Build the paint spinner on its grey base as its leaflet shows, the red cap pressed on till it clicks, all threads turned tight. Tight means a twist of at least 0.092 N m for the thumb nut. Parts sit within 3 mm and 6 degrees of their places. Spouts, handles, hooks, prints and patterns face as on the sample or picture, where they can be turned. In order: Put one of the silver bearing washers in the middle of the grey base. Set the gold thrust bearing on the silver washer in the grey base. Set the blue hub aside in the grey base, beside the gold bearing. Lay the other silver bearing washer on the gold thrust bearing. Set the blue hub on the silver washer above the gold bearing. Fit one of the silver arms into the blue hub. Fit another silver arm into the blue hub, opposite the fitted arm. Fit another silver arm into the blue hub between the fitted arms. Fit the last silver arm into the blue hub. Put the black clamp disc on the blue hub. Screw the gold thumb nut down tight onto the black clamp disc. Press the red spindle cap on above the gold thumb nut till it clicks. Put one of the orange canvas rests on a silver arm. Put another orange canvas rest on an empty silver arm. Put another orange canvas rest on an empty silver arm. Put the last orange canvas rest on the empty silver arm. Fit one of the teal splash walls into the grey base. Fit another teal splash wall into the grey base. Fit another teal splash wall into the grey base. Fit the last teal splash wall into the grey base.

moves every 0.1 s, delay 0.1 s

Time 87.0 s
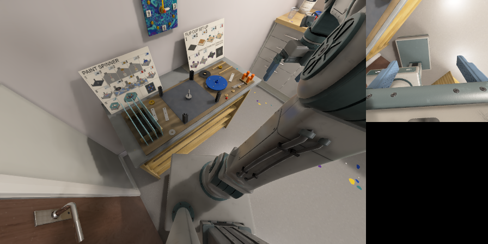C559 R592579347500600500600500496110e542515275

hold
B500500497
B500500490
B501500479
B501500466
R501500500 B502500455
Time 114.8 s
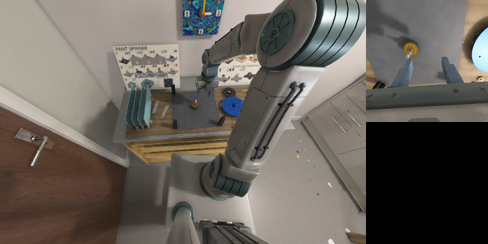C559 R531632376500600501599500510054e545522305

R559503500
R559504500e523504500
R558505500
R557507500
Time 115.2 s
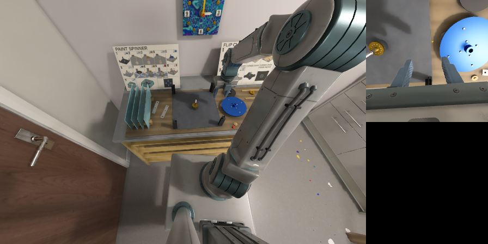C559 R554633376500600500599500510054e552523304

R551509501
R543512501
R531513500
R519513499
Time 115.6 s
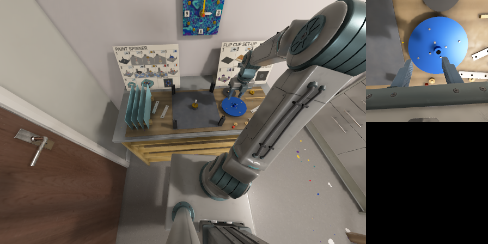C559 R575637376500600500599500511054e561526306

R508509500
R503505500
hold
hold
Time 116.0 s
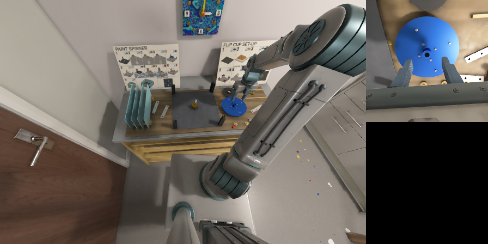C559 R580640376500600500599500510054e564528308

hold
R499510500500500500484
R499519500
R500525500
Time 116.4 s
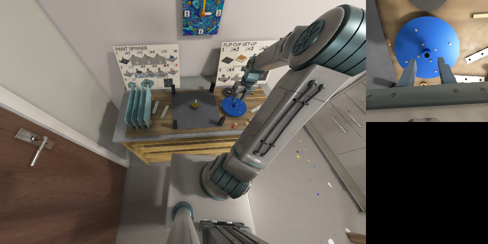C559 R580643376500600500599500510038e564528309

R500524500
R499520500
R499515500
R500508500
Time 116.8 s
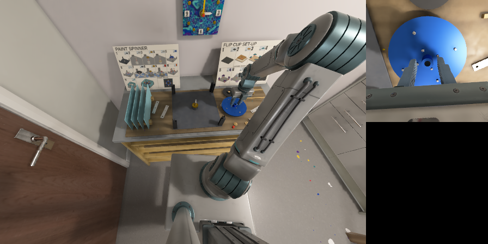C559 R580652376500600500599500510038e566532313

hold
hold
hold
R500500500501500500476
hold
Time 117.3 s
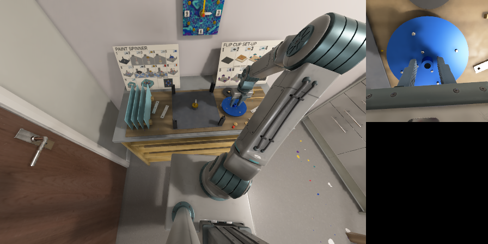C559 R580653376500600500599500510038e567532315

hold
hold
R500495500
R501486500500500500493
R501475500
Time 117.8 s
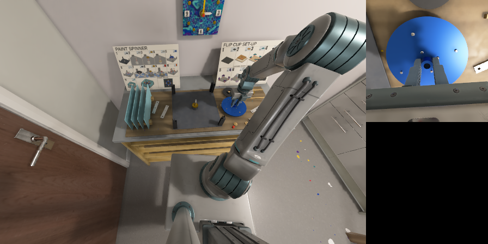C559 R580653376500600500599500510021e567532314

R500467500
R497463499
R493463497499501500500
R484464492499503500500
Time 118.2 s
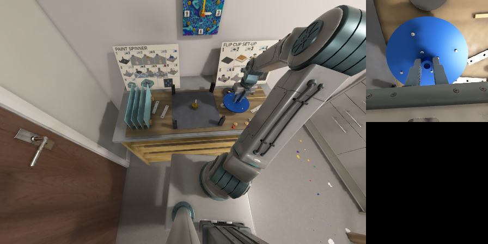C559 R580641376500600501599500510021e563528308

R472464487500505500500
R460467481500507500500
R453472477500508500500
R450481476500509501504
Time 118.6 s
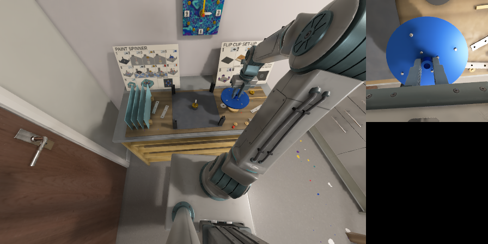C559 R570627371500600500600500504021e554521298

R448489475499510501500
R446496474499510500500
R446500474499510500500
R448507475500509500500
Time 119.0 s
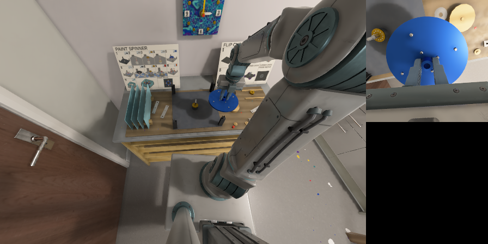C559 R549622361500600500600500491021e543517287

R452517477500509501500
R462531482500507501500
R476543488500504500500
R488548494500502500500
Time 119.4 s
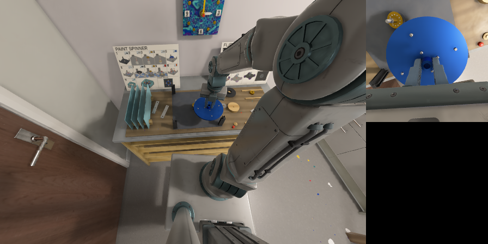C559 R530629352500600500598500479021e539516283

R493545497
R496534498
R497523497e507508523
R498513499500501500500e505505514
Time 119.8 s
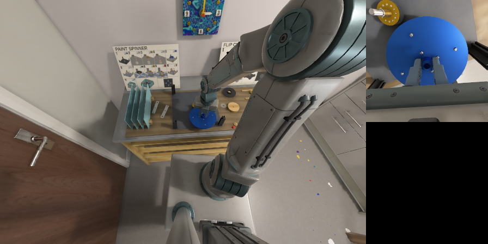C559 R526647350500600500597500477021e541519297

hold
R500500500
hold
hold
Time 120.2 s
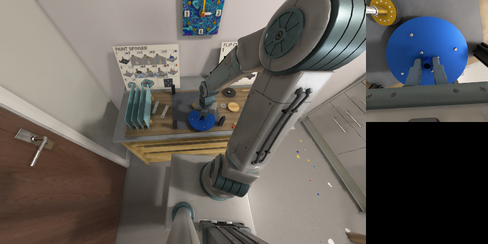C559 R526651350500600500597500476021e543521301

R501506500500502500500
R501513500500504500500
R501515499500504500500
R501511500
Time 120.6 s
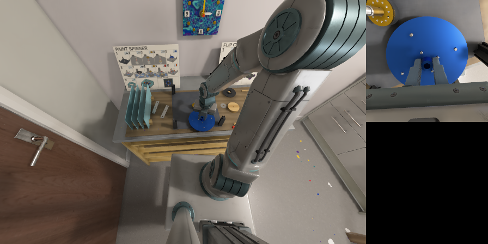C559 R526653350500600500596500473021e543522303

R500505499500501500500
hold
R500500500
hold
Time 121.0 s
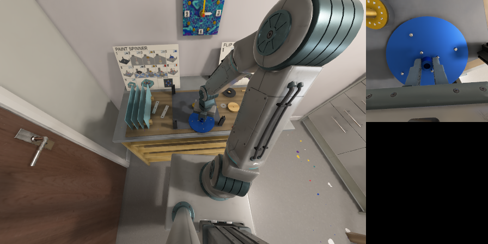C559 R526656350500600500596500471021e543523306

hold
R500501500500500500533
hold
hold
hold
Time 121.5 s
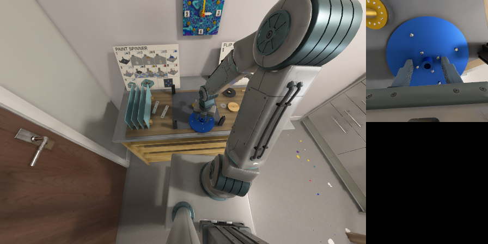C559 R526656350500600500596500471054e543523306

R501495501
R502487502500498500500
R507482506500494500500
R515482511500488500500
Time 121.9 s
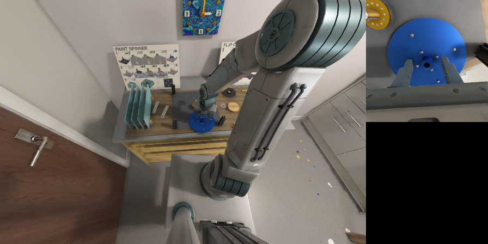C559 R527653350500600500596500473054e543522304

R521486516500484500500
R525491519500481500500
R525496520500480500500
R525499520500480500500
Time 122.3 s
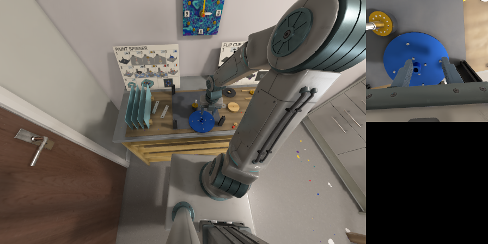C559 R535648357500600500600500495054e547521302

R525500520500480500500
R525500520500480500500
R525500520500480500500
R525501520501480500500
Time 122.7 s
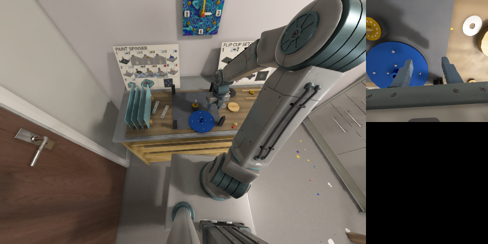C559 R545648365500600499597500523054e554524306

R525501520501480500500
R525501520500480500500
R525500520500480500500
R525500519500481500500
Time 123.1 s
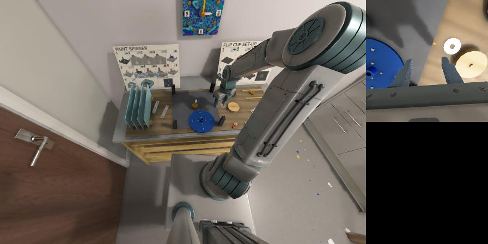C559 R555649373499600499587501549054e561528310

R522501517501482500500e521512507
R519501515500485500500
R515501512500488500500
R511500508500492500500
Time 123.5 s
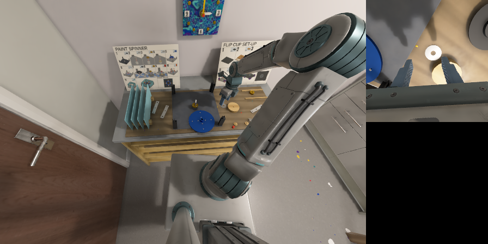C559 R563649380499600499573501568054e569532313

R506500504501495500500
hold
hold
hold
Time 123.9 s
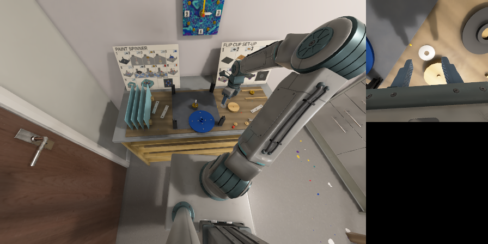C559 R566649381499600500569500573054e572534314

hold
R500509501
R499519501
R499525501
R499524500
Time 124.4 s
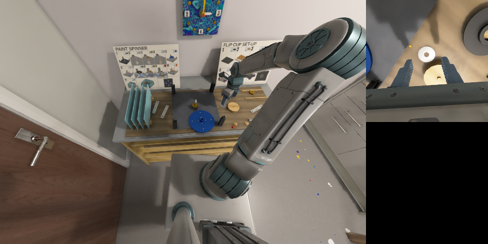C559 R566652381499600500569500572054e572535316

R499520499500501499500
R499516499
R500508500
R501503500
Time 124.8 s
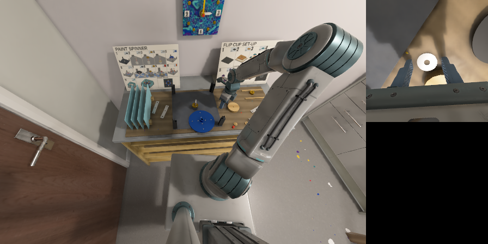C559 R565661381500600500569500572054e573539320

hold
R500501500
hold
R500501500500499500478
hold
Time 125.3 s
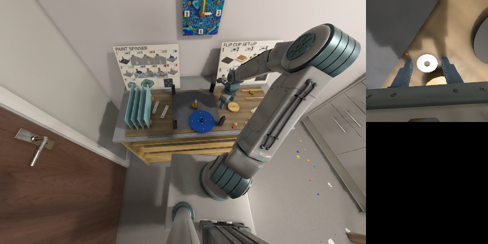C559 R565661381500600500569500572054e573539321

hold
hold
R499496500
R498488500500501500493
R490478499500502500504
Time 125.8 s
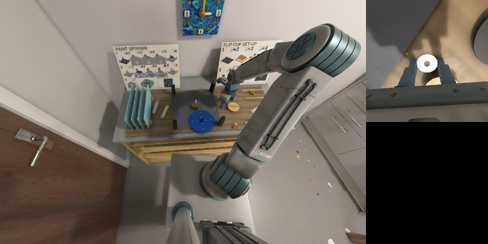C559 R565661381500600500569500572037e573539320

R476472497500503500500
R462468496500505500500
R455466495500506500500
R453466495499506500500
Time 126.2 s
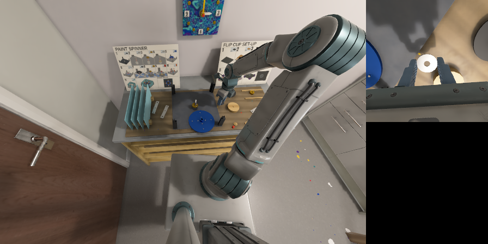C559 R557651380500600500572500569037e567533316

R451470494499506500500
R450476494500507500500e478490491
R448483494500507500500e480493495
R452490495500506501500
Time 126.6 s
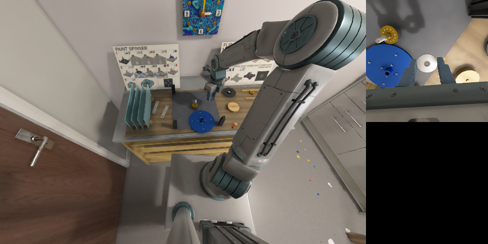C559 R538639378501600500578500563037e556527310

R457497496500506501500
R467502496500505500500
R477504497500503500500
R487503498
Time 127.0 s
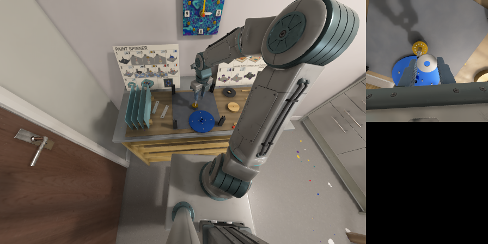C559 R520636376500600500583500556037e549526311

hold
hold
hold
hold
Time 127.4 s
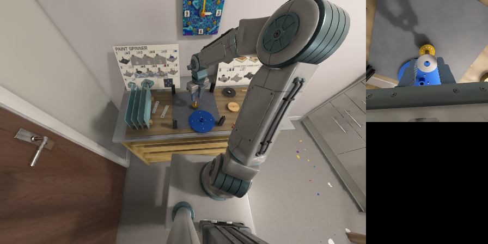C559 R517637376500600500583500555037e548526312

R501510500
R501519500500501501500
R500522500
R500517500
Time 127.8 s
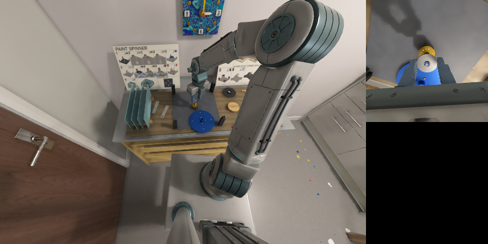C559 R517642376499600500584501554037e548527314

R500516500
R500518501
R500518500
R500516500
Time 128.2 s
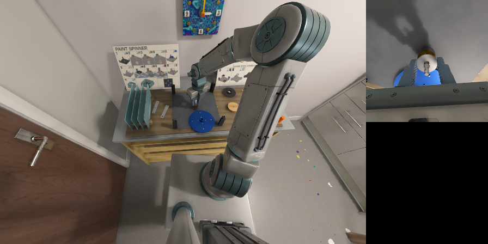C559 R517649376499600500584501554037e548530319

R501509500
R500504500
hold
hold
R500501500500500500517
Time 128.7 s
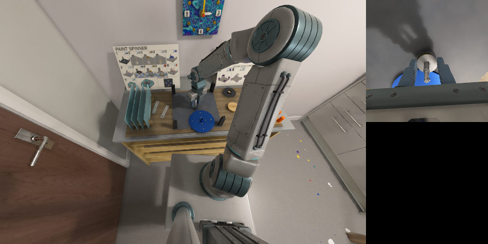C559 R517652376500600500584500554037e548532321

hold
hold
hold
hold
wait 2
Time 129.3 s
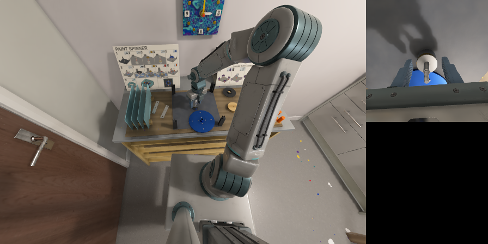C559 R517653376500600500584500554054e548532321

hold
R500496499
R501489497
R504486488500504500500
R509487474500509500500
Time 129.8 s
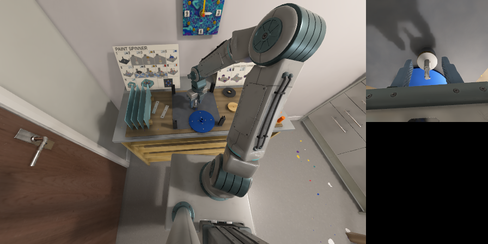C559 R517650375499600500584500554054e548531320

R513490462500513499500
R515490457500514499500
R514492459499513500500
R512493465499511500500
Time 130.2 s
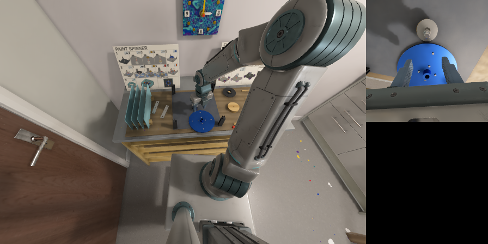C559 R522646360500600500592500539054e546523307

R509495474499509500500
R506496482500506500500
R504498489500504500500
hold
